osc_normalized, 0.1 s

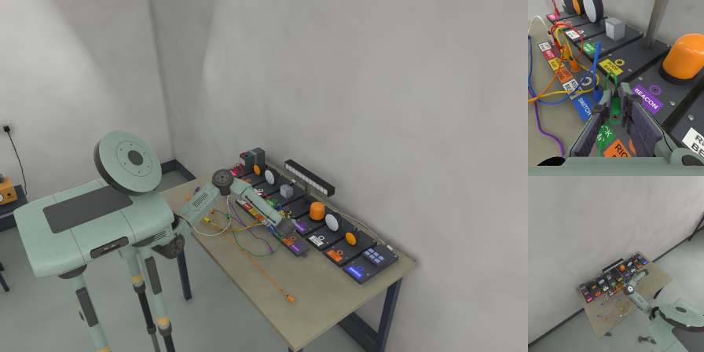R 774 -108 73, 53 63 -57, 77 -64 0, 12. Base. Camera -169 -1246 1301, 49 68 -55, 81 -59 -1

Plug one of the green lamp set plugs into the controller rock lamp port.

[0.000, 0.000, -0.012, 0.000, 0.000, 0.000, 0.99, 0.000, 0.000, 0.000]
